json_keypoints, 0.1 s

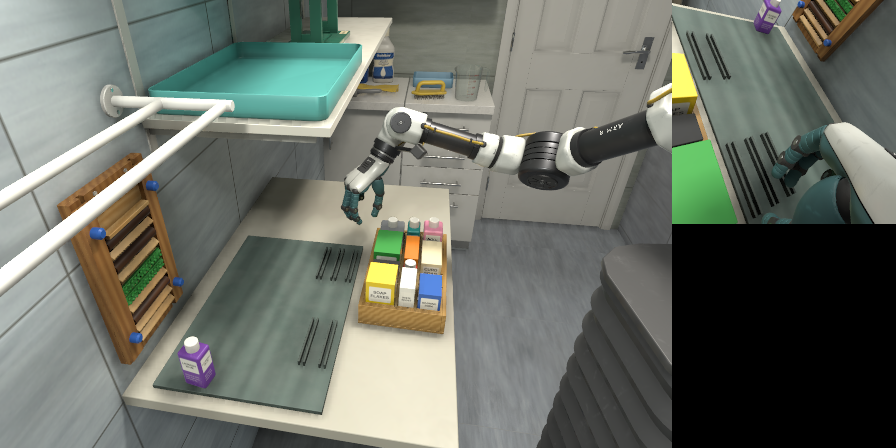R 494 -476 139, -5 1 -100, 86 51 -3, 32, tips 14 23 124, 24 70 125, 6 70 125, -10 41 65, -21 39 59. Base. Camera 490 442 696, 7 -84 -54, -100 -7 -2
{"arm": {"points": [500.1, -477.4, 258.4, 472.3, -489.0, 139.4, 516.7, -462.7, 137.7], "thumb": [14.4, 23.4, 124.2], "index": [23.9, 69.9, 125.3], "middle": [6.3, 70.2, 125.4], "ring": [-9.9, 40.8, 65.3], "little": [-21.4, 39.2, 59.3]}, "base": [0.0, 0.0, 0.000]}

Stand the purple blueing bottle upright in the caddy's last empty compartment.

{"arm": {"points": [531.2, -457.0, 244.4, 504.0, -464.8, 125.0, 553.9, -451.7, 123.9], "thumb": [14.6, 23.2, 124.2], "index": [23.9, 69.4, 125.3], "middle": [5.8, 69.9, 125.3], "ring": [-9.9, 39.8, 66.0], "little": [-21.4, 38.7, 59.7]}, "base": [0.0, -0.1, 0.000]}
